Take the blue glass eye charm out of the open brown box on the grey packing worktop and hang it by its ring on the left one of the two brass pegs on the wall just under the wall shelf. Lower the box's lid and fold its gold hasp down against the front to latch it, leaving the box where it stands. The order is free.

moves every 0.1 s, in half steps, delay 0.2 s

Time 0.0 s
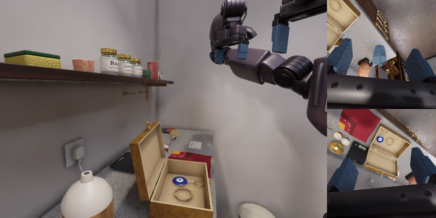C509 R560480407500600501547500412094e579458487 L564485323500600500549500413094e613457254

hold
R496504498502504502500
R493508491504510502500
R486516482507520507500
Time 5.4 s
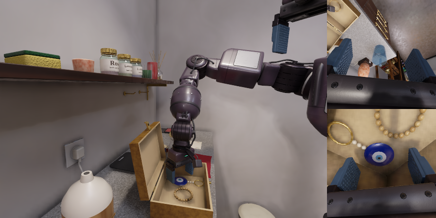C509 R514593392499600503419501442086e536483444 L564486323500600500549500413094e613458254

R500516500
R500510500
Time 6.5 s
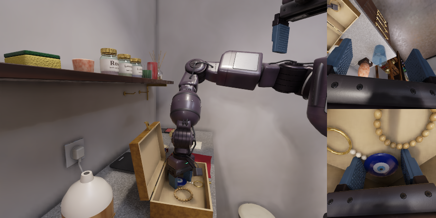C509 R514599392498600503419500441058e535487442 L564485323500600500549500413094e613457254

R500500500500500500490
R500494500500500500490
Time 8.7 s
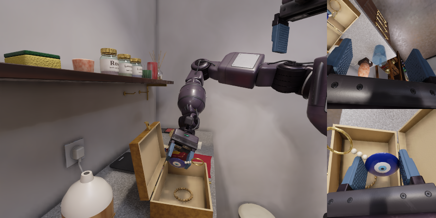C509 R510566371466553422408463515057e547482465 L564485323500600500549500413094e613457254

R498464552462540518500
R500454568464542516500
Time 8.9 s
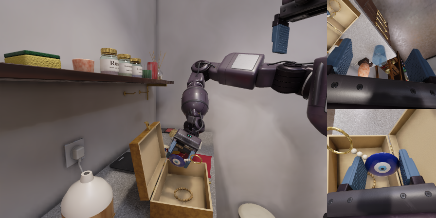C509 R509564374452539421414461532057e548484467 L564486323500600500549500413094e613457254

R500448583464542516500
R497442596464542516500
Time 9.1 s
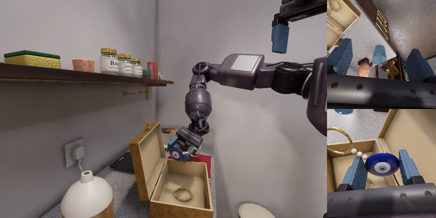C509 R509560380439525425422461550057e551486471 L564485323500600500549500413094e613457254

R494442606462542516500
R489440613464542516500
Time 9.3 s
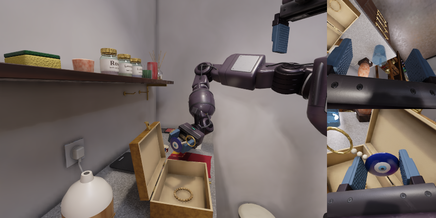C509 R509554389427512433433465566057e555486476 L564485323500600500549500413094e613457254

R482440619464540516500e542476533
R476442620466538516500e539470529
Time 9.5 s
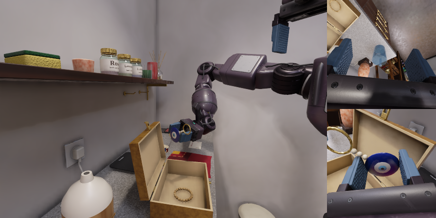C509 R508548400417500444446471579057e560484481 L564485323500600500549500413094e613457254

R472446620466536516500
R468450619466534516500
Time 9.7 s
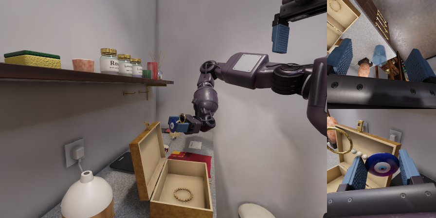C509 R507542413410488457460479589057e564482485 L564485323500600500549500413094e613457254

R466454619466534516500
R466454619468534516500
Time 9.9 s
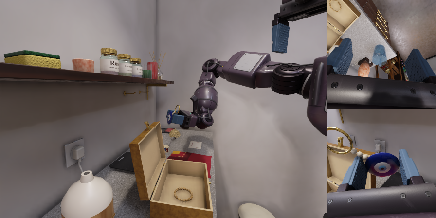C509 R504536426407479471473489596057e568479487 L564485323500600500549500413094e613457254

R466456619468534518500
R468460615468532518500
